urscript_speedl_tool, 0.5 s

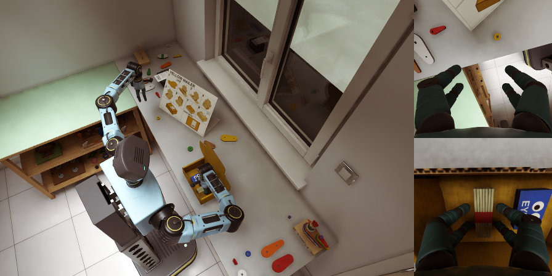R -11 1429 618, 0 100 0, -48 0 88, 43, tips 18 -29 131, 19 30 131, -19 29 131, -19 -29 131. L -428 1244 1189, 0 100 0, 21 0 -98, 74, tips 18 45 131, 19 -45 131, -19 -45 131, -19 45 131. Base. Camera 2197, 0 83 56, 100 0 0

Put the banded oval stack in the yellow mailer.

speedl(in_tool([0.003, 0.000, -0.117, 0.00, 0.00, 0.00]), a=5) # right
rq_move(158) # right
set_thumb([0.000, 0.000, 0.000]) # right
set_index([0.000, 0.000, 0.000]) # right
set_middle([0.000, 0.000, 0.000]) # right
set_ring([0.000, 0.000, 0.000]) # right
speedl(in_tool([0.000, 0.000, 0.000, 0.00, 0.00, 0.00]), a=5) # left
rq_move(86) # left
set_thumb([0.000, 0.000, 0.000]) # left
set_index([0.000, 0.000, 0.000]) # left
set_middle([0.000, 0.000, 0.000]) # left
set_ring([0.000, 0.000, 0.000]) # left
set_base([0.000, 0.000, 0.000])
